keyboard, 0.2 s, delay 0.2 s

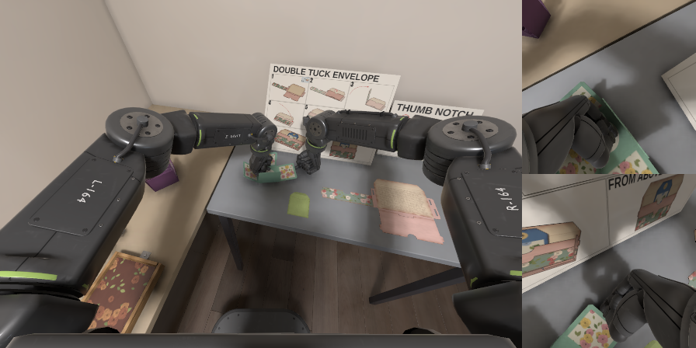R 131 524 464, -65 75 -5, 75 66 8, 0, tips 18 37 67, 15 37 104, 5 36 62, -8 33 56, -19 32 50. L 26 524 460, 60 80 11, 80 -60 4, 0, tips 18 -37 68, 15 -39 104, 5 -36 62, -8 -34 56, -19 -33 50. Base. Head 0 50. Camera 534, 0 77 64, 100 0 0

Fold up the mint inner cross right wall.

R> a6 r13 i1
